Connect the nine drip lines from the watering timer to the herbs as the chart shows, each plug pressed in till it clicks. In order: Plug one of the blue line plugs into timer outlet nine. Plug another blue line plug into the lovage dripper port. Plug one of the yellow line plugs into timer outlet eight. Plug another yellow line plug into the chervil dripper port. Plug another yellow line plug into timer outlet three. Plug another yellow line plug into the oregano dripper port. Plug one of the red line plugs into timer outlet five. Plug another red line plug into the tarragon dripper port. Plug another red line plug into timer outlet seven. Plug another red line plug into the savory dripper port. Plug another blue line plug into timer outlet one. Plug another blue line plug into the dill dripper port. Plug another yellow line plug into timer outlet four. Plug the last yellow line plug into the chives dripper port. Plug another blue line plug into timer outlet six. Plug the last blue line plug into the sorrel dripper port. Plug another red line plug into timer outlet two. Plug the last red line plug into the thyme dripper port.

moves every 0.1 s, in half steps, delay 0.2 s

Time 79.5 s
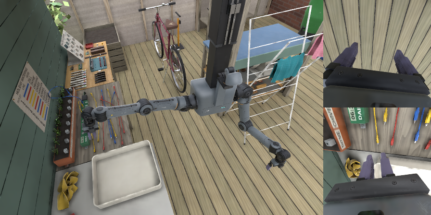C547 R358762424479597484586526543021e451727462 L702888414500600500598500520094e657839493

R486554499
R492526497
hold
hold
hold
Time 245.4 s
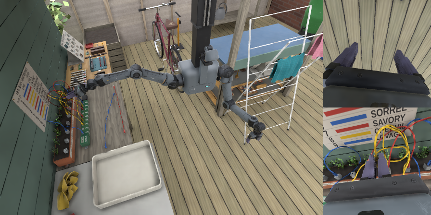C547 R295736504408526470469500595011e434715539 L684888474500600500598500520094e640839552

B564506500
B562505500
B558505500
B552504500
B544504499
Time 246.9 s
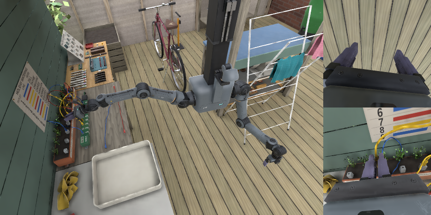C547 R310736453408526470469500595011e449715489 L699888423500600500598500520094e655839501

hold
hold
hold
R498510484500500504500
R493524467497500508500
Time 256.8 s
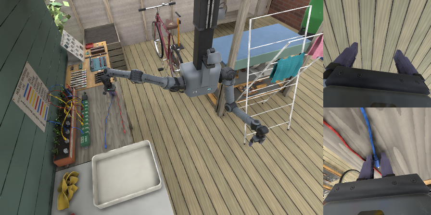C547 R360795570501598517400500508017e434717536 L685888471500600500598500520094e640839550

hold
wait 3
R500500498
R500488496
R495470487496502504500
R489458475489508509500
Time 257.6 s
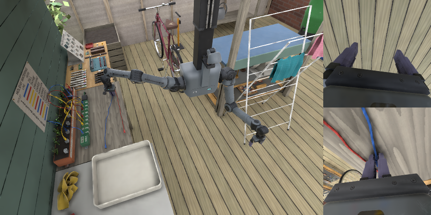C547 R360793570501599517400500508011e434717536 L685888471500600500598500520094e640839550

R476458457478516518500
R462462442465522526500
R449468428454528535500
R442472421447534541500
R440472419445538542500
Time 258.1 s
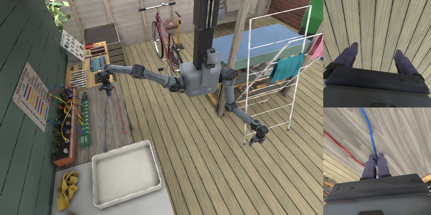C547 R350783555478597488406483531011e439707542 L685888471500600500598500520094e640839550

R438468419447538543500e523474492
R438468423449540543500e522478482
R440468425449544543500
R441466429451546541500
R441466433453548541500
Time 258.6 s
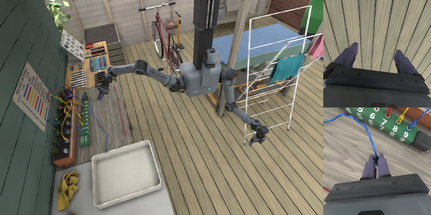C547 R333774533435566464436478574011e445700540 L685888471500600500598500520094e640839550

R440470435456548540500
R440474437458546538500
R436486441464538534500
R431502444473526529500
R432522457484514520500
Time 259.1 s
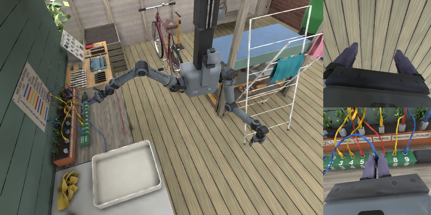C547 R316768516407527477475497597011e445702535 L685888471500600500598500520094e640839550

R439536469495506512500
R456538483499502506500
R475534491
R488526497
R496518500
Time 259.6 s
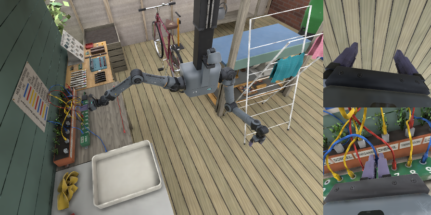C547 R304775510404518480480500598011e434718533 L685888471500600500598500520094e640839550

hold
hold
hold
hold
R502506502
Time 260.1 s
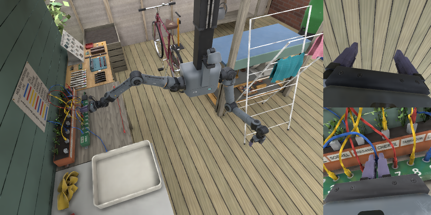C547 R304777509404519480480500598011e433720533 L685888471500600500598500520094e640839550

R504512504
R502512502
R500508500
R500514500
R502520500
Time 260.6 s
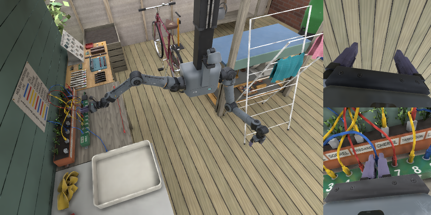C547 R304779510404518480480500598011e432720533 L685888471500600500598500520094e640839550

R504526502
R504532502
R504534502
R504534502
hold
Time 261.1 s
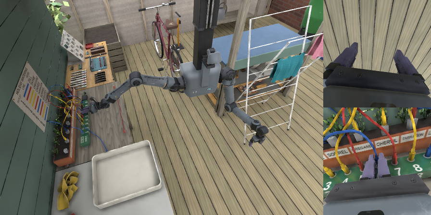C547 R304781510403516480480500598011e432722533 L684888471500600500598500520094e640839550

hold
hold
hold
hold
hold
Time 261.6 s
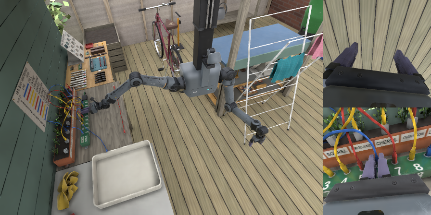C547 R304781510403516480480500598011e432722533 L684888471500600500598500520094e640839550

R504516500500500496500e499506492
R502506498500500500510
R502504498
hold
hold
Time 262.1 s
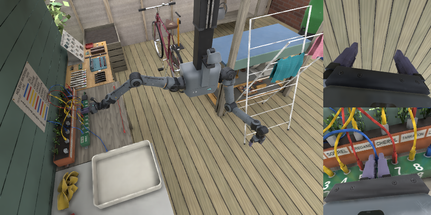C547 R304781510403515480480499598011e432723532 L685888471500600500598500520094e640839550

hold
hold
R500498500
R508496503
R518490504
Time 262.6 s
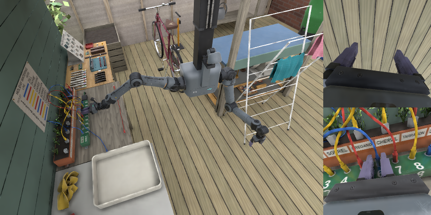C547 R304782510403516480480500598021e432722532 L685888471500600500598500520094e640839550

R534474506
R547454509
R551426509
R550408505498502496500
R545410489493504487500
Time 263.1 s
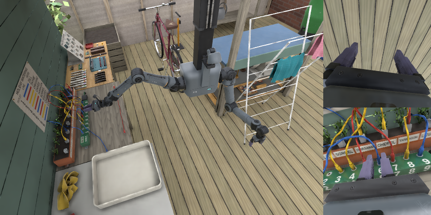C547 R314771512403515480480500598021e440709533 L685888471500600500598500520094e640839550

R544426468486508476500
R548454443476514461500e552452505
R557482420467518448500e538468500
R564498406462520440500
R567502402461522435500e494500515
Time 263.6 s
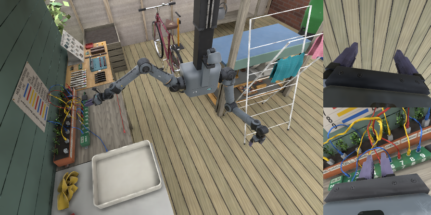C547 R330755497412544485496525597021e454693535 L685888471500600500598500520094e640839550

R569510401465526436500e475518505
R571520401469530436500e473528473
R571532401475536437500e477540433
R573544401480540438500e478556405
R575554401485544436500e480576389
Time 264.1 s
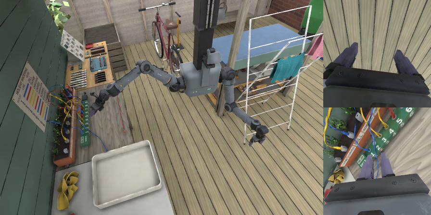C547 R348759473443581485539542582021e450698530 L685888472500600500598500520094e640839550

R573556401489546436500e484592386
R568554409490544443500
R561548420493538449500
R544534442494528461500
R525522469497518476500
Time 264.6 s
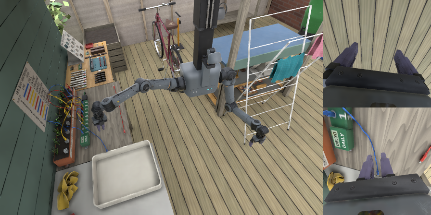C547 R367773447490599489584514552021e446724503 L685888471500600500598500520094e640839550

R512510485
hold
hold
hold
R498502500500500498500 B501500500
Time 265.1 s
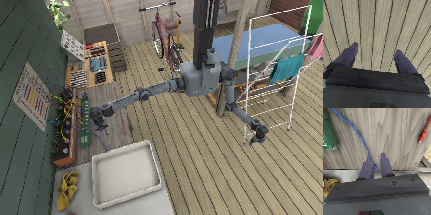C547 R371775442499599489590506544021e444733500 L685888471500600500598500520094e640839550

B510501500
R500500502 B525502500
B539503500
B545504500
B543504500
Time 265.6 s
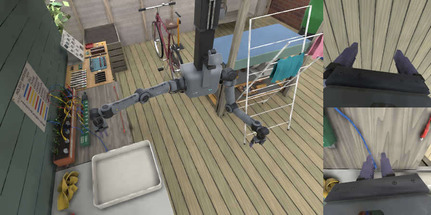C547 R374776432500599489590505544021e446734491 L688888460500600500598500520094e643839541

B533503500
B517501500
hold
hold
hold
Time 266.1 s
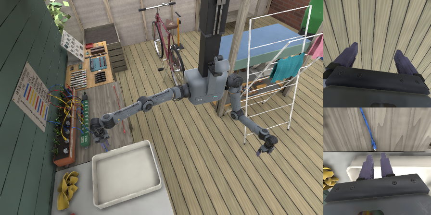C547 R378775419500599489590505544021e450734476 L692888448500600500598500520094e647839526

hold
hold
hold
hold
hold
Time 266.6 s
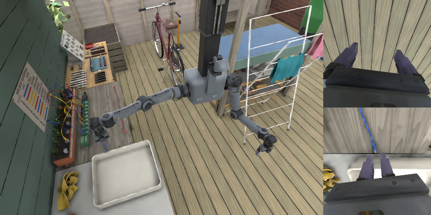C547 R378775419500599489590505544021e450734477 L692888448500600500598500520094e647839527

hold
R498512498
R494528499500498500500e493500505
R488548503500496498500e489514509
R485560504
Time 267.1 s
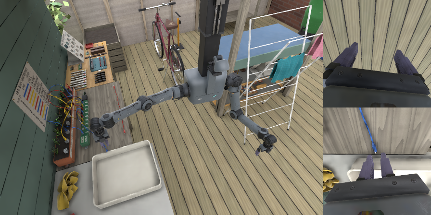C547 R377778419500599489589505545021e449734477 L692888448500600500598500520094e647839527

R486560502500498498500
R490550497
R494538495e494514503
R498528496e498500504
R500518498e498498502
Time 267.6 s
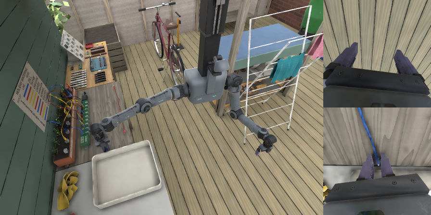C547 R374794420502599489588503546021e446741478 L692888448500600500598500520094e647839527

R500510500e498502500
R500508500e496504498
R500508500500500500478e498504500
Re498502502
hold
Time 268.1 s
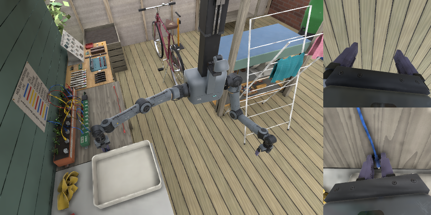C547 R374795419503599489588503547021e446742478 L691888448500600500598500520094e647839527

hold
hold
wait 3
R496498500
R498486502500498502500
R496464504499494506500
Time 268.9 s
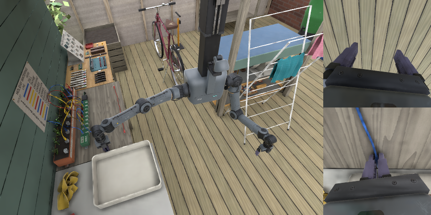C547 R375795420503599490589502546011e446742478 L692888448500600500598500520094e647839527

R489444505497490512500
R475434505491478523500
R459430506488464537500
R447428508485454549500
R441428508484448555500
